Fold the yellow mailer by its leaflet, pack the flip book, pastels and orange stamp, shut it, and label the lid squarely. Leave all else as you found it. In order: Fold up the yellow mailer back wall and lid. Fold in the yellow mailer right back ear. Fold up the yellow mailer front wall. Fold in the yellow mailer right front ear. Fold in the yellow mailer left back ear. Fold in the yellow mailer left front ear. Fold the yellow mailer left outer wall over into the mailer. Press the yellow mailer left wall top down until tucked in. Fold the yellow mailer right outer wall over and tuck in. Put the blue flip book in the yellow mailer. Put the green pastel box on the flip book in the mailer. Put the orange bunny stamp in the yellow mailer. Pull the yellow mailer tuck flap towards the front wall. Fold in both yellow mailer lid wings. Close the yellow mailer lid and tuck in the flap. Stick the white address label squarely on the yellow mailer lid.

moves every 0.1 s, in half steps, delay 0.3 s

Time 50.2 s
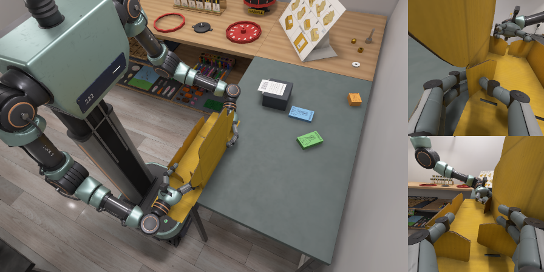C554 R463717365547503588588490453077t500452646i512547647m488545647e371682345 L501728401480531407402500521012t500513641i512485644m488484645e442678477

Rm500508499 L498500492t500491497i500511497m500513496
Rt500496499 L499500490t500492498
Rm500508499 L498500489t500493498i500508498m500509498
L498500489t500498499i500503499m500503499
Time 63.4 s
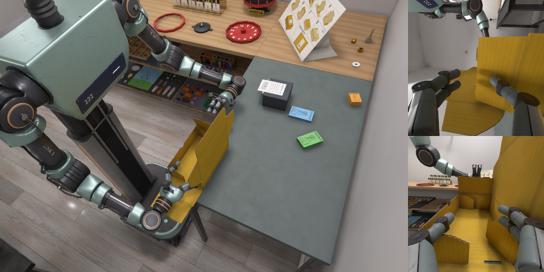C554 R465717368549504587587490452080t500452646i512548647m488550646e371682348 L490701415452488413494599490053t500534646i512465647m488464647e448675481

L498542492518498490500t500507501
L498532489525498487500t500512502
L498520492518500490500t500515503
L499514494509500496500t500521504
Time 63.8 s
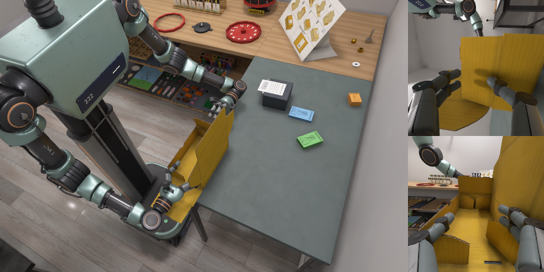C554 R465717368548504587587490452081t500451646i512548647m488550646e372682348 L491710416451491413496600492045t500527644i512465647m488465647e452675477

Lt500516502
L499502494t500512501
L497502493503498499500t500501501i500504500m500504500
L495504490515498491500t500497500
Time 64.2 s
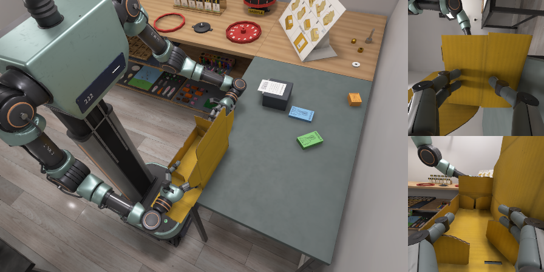C554 R465717368548504587587490452081t500452646i512548647m488551646e372682348 L491714415451505413502600504052t500534645i512465647m488465647e450675479

L494506484531500482500t500492500i500505500m500505500
L492508483536500480500t500489500i500505500m500505500
L494510484536498480500t500495500i500505500m500505500
L494512487530498483500t500494500i500505500
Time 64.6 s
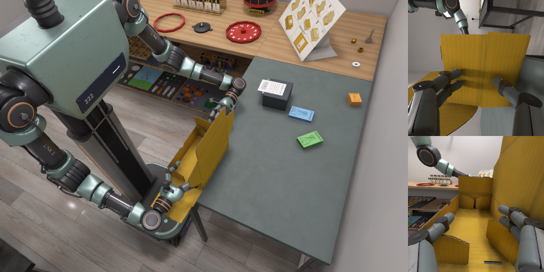C554 R465717368548504587587490452081t500451645i512548647m488551646e372682348 L490715415452511413505599510055t500539646i512467647m488468647e448675481

L494512487526500486500t500495499i500505499m500505499
L495516490525500487500t500486496i500512497m500512497
Rt500502500i500499500m500497501 L496518491521498490500t500479493i500519495m500519495
R497520501t500503500i500498500m500496501 L496520491518498490500t500480493i500519495m500519495
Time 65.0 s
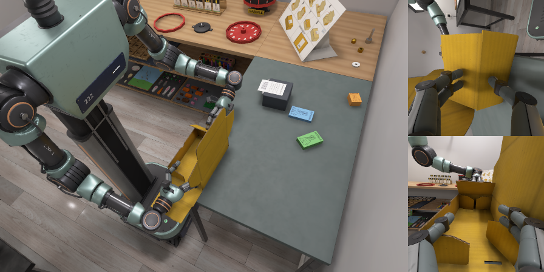C554 R465717368548504587587490452081t500451646i512548647m488551646e372682348 L489717413456539419519592534044t500530646i512469647m488470647e443675485

R497516501t500503500i500497500 L495518490518500490500t500488496i500511497m500512497
R497512501t500503500m500495500 L493518488519500489500t500495499i500507499m500507499
R498510499 L493520486525500487500t500501501i500503500m500503500
R500508500t500500501m500497500 L491522485532500483500t500506502i500499501m500500501
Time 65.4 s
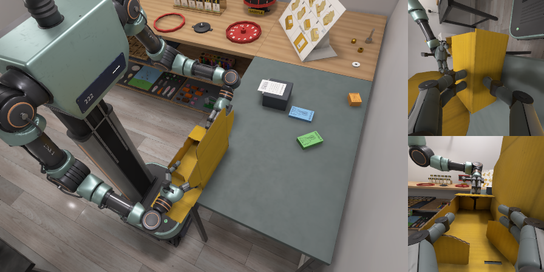C554 R465717368548504587587490452079t500453645i512547647m488551646e372682348 L489720412460555427527583548026t500519642i512477645m488477645e440676485

Rt500499500i500501500 L490524482537498479500t500505502m500500501
Rt500498500 L491522485536498480500t500501501i500502500m500502500
R498510499 L491520487532500483500t500497499i500503499m500503499
Ri500501500m500499500 L491524487529500485500t500497499i500502499m500502499
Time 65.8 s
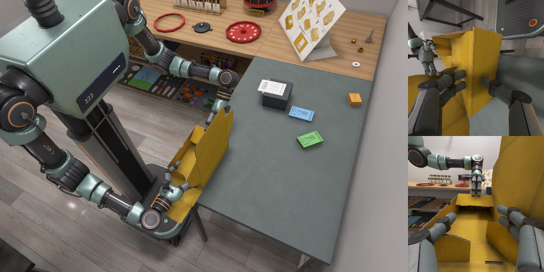C554 R464717368549504587587490452076t500455646i512545647m488549646e371682348 L488722411466571438535571562027t500518642i512475645m488475646e437678481

Rt500499500i500501500 L491526487525498487500t500504503i500500501m500500501
L493526488522498488500t500501502i500502500m500503500
Ri500501500 L492524490523500486500
L494520494523500486500t500494499
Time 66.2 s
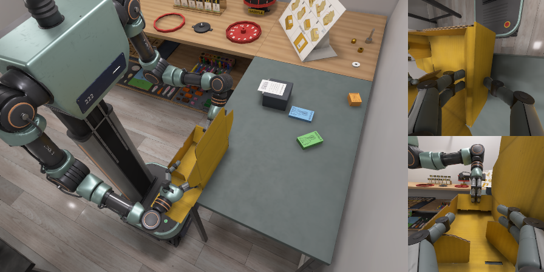C554 R465717368549504587587491452078t500453646i512546647m488549646e371682348 L488725410477588458543548576030t500521642i512474645m488474646e431681469

L497518498521500490500t500493499
L497514501514500493500t500492499i500503500
Ri500501500 L499510502509500494500i500503500m500504500
L501506503t500492498i500505500m500505499
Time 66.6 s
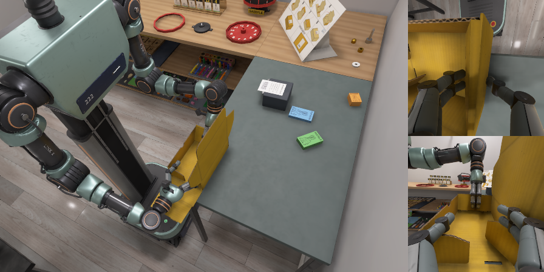C554 R465717368549504587587490452079t500452646i512547647m488550646e371682348 L487729409486595473546530583034t500525644i512474646m488475646e424682457

L501506506503500499500t500492498i500506499m500506499
L503506507t500491498i500506499m500507499
L503504507499500502500t500491498i500506499m500507499
L503502507490500505500t500491498i500506499m500507499
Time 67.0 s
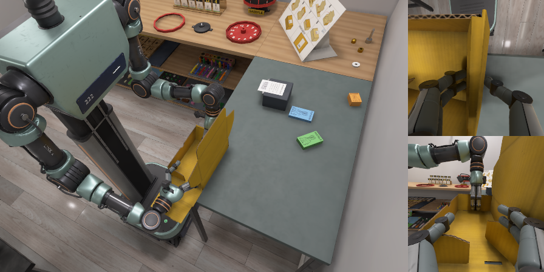C554 R465717368549503587587490452080t500452646i512547647m488550646e371682348 L488731409490598481547522585027t500521644i512477646m488477646e422682453

L501500506482500510500t500490497i500507499m500507499
L501498506478500512500t500490496i500507498m500507498
L502498504478500512500t500489496i500507498m500508498
L502496501478500512500t500489496i500507498m500508498
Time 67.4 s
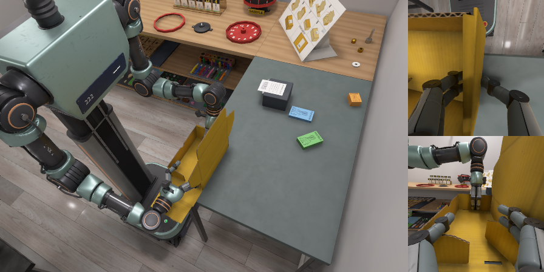C554 R465717368549503587587490452080t500452646i512547647m488550646e371682348 L488732411488597479547524585016t500515643i512482645m488482645e424682456

L502496501475500513500t500489496i500506499
L502496501475500513500t500488495i500506499m500507498
R497510501 L502496501478500512500t500486494i500508497m500508497
L500496500486500507500i500510497m500510497
